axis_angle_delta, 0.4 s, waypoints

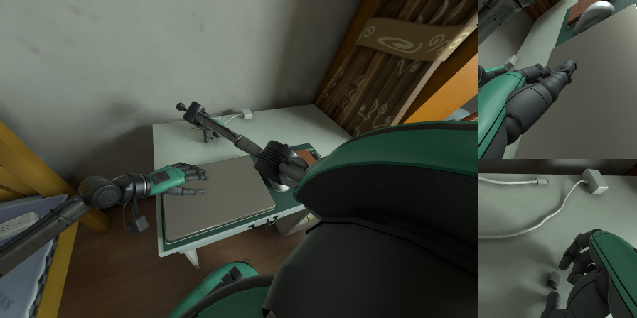R 616 -360 749, 0 0 -100, 23 -97 0, 18, tips 17 24 107, 17 70 108, 6 44 74, -9 41 66, -21 39 59. L 404 -118 803, 2 -27 -96, -7 96 -27, 24, tips 69 -88 87, 31 -123 114, 6 -131 121, -20 -123 115, -44 -104 100. Base. Head -40 42. Camera 128 -53 1269, 46 -47 -75, -63 -77 10

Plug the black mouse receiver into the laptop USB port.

right position: 0.0 0.0 -0.5; thumb: 0.0 0.0 0.0; index: 0.0 0.1 0.0; middle: 0.0 0.0 0.0; ring: 0.0 0.0 0.0; little: 0.0 -0.1 0.0
left gripper: 2.4; thumb: 0.0 0.0 0.0; index: 0.0 0.0 0.0; middle: 0.0 0.0 0.0; ring: 0.0 0.0 0.0; little: 0.0 0.0 0.1
